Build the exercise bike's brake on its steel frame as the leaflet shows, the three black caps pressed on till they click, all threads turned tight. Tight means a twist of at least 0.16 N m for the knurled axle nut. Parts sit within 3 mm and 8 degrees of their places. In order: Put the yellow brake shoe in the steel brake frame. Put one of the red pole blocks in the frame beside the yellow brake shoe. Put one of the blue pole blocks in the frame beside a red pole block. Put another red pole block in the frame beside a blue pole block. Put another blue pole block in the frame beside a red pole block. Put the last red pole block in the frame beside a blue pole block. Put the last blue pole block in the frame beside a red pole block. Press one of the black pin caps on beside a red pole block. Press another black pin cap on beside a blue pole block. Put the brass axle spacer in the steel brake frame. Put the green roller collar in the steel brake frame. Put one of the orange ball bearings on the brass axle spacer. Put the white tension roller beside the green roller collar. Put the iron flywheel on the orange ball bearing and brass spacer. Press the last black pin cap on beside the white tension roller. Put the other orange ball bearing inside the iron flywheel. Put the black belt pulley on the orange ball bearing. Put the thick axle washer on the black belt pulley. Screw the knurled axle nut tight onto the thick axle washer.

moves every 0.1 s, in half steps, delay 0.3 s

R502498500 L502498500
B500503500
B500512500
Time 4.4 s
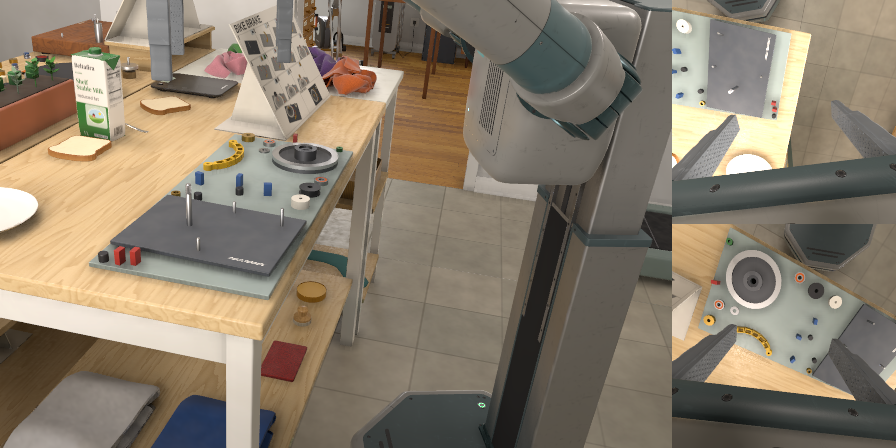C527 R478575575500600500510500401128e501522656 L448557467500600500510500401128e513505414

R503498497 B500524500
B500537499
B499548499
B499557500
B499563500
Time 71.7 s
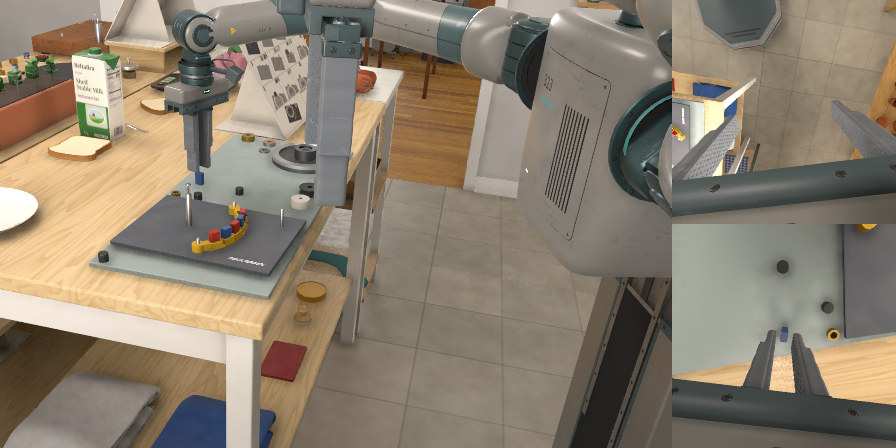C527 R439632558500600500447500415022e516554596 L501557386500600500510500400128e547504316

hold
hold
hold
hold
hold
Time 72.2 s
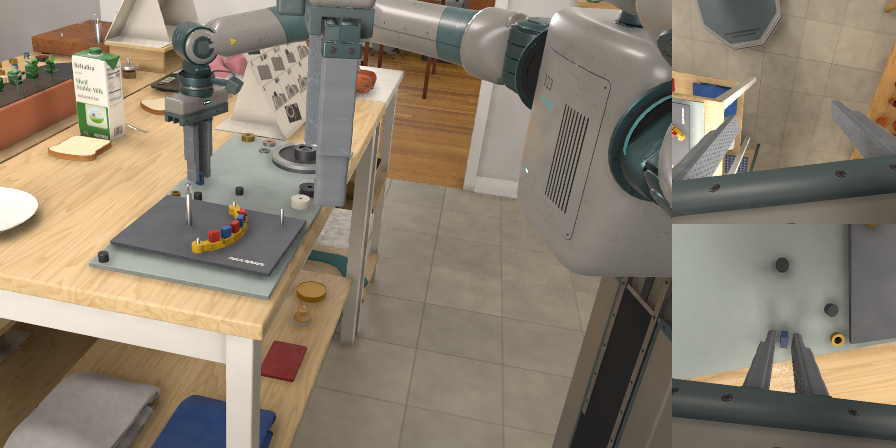C527 R439637558500600500447500415022e515556596 L501557386500600500510500400128e547504316

R503496497
hold
hold
hold
R502498498
hold
hold
R502498500500498500478
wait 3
R503486497502502500500
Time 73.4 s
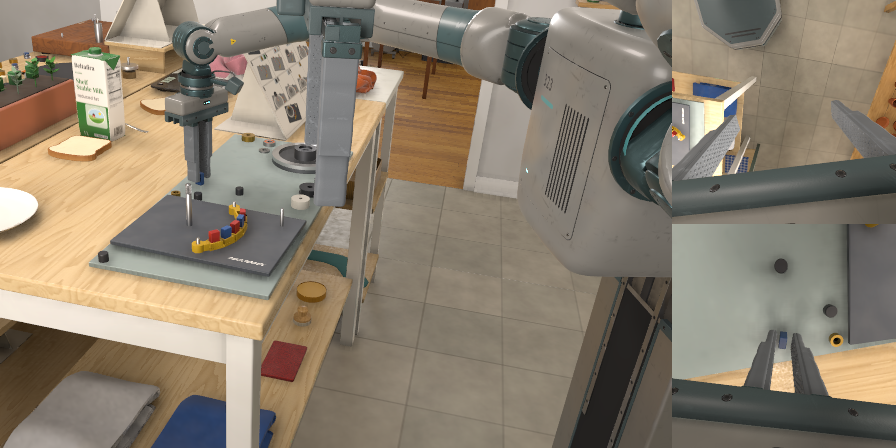C527 R439637558500600500447500415009e515556596 L501557386500600500510500400128e547504316

R505464495502506500500
R515446476504516501500
R532436450504526501500
R550440421506536501500
R563452402508540498500e482474481
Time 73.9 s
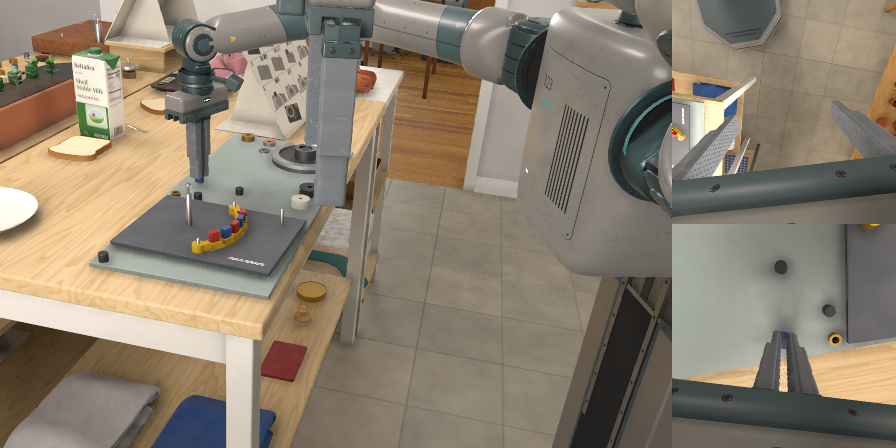C527 R440634558500600500446500416009e515556596 L501557386500600500510500400128e547504316

R569462393508542498500e474478475
R574472390507544496500e471478471
R574476388505544497500e463480463
R576480387505544497500
R572492390505544497500
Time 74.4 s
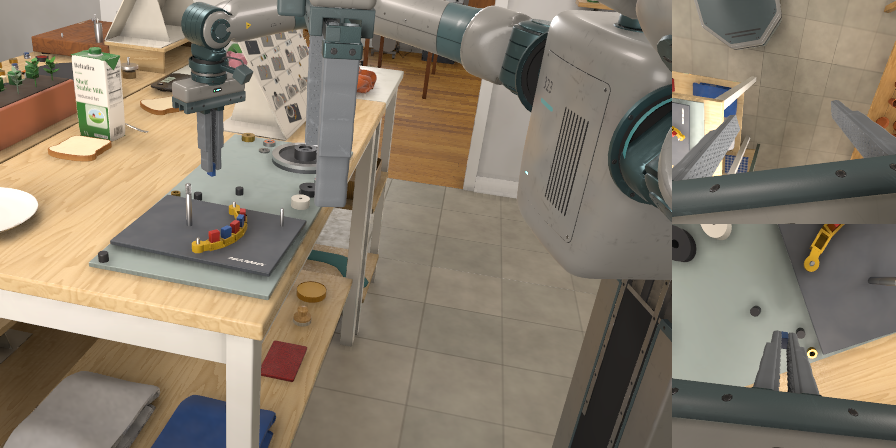C527 R449625542500600505427504431009e514551595 L501557386500600500510500400128e547505316

R566512400505542495500
R552530421505532495500
R532542452503520497500
R518538478
hold
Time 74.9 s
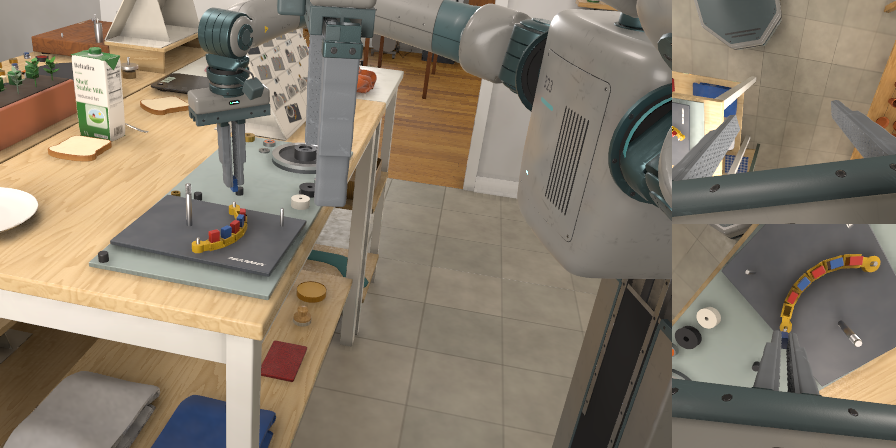C527 R463623520504600509411508456009e507548587 L501557386500600500510500400128e547505316

hold
R502502500498500500500
hold
hold
hold
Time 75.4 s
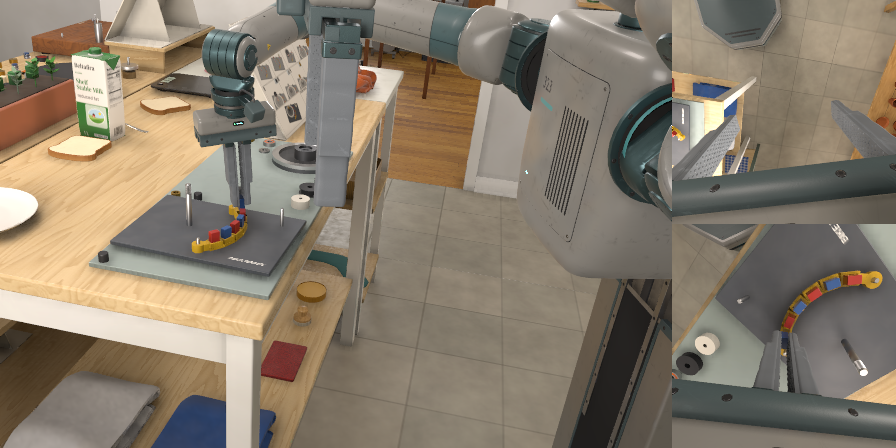C527 R466629516506599510408509461009e503551583 L501557386500600500510500400128e547505316

R502502500
R502506500
R502508498500502500500
R501508494
R498506490
R497504488
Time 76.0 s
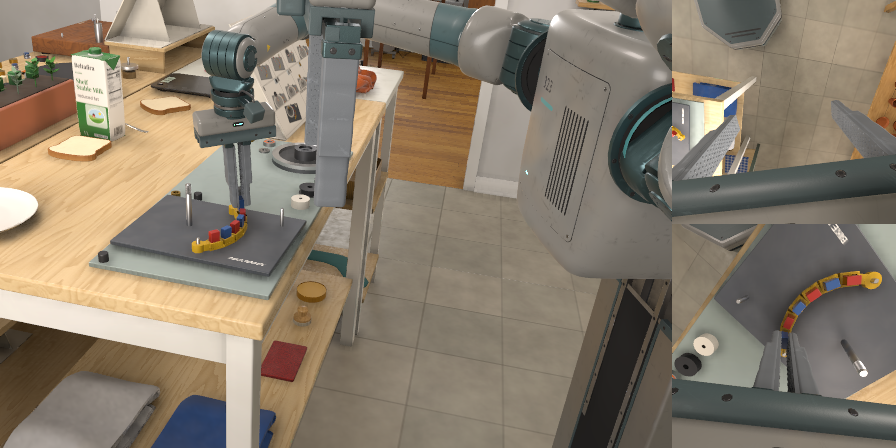C527 R466630516506599509408509461009e503551583 L501557386500600500510500400128e547505316

R498504490498500502500
R498506492495500503500
R501508496489500506500
R502510498486500509500
R502508500484500510500
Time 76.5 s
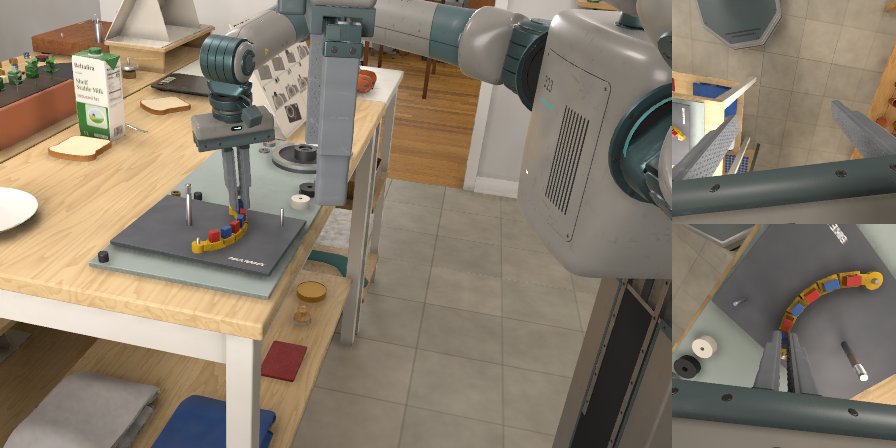C527 R466631515506599510408510462009e502552582 L501557386500600500510500400128e547505316

R504506501486500509500
R504502499489500506500
hold
hold
hold
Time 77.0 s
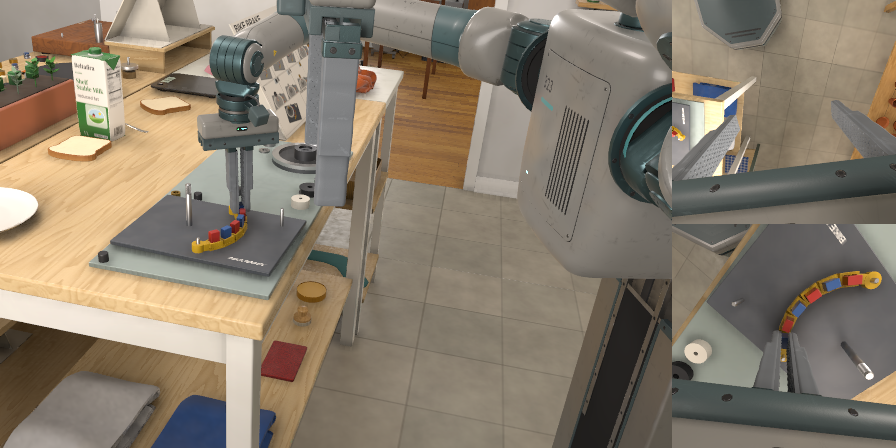C527 R466632516502600504408503462009e506554587 L501557386500600500510500400128e547505316

R502500498500498500510
hold
hold
R504498501
hold
